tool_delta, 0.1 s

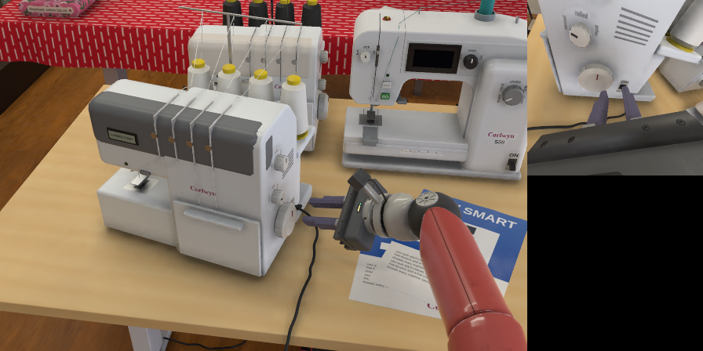R 76 648 774, -75 39 54, 35 -47 81, 25. Camera 1480, -1 59 81, 100 2 0

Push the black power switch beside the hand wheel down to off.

R497519508509501519475
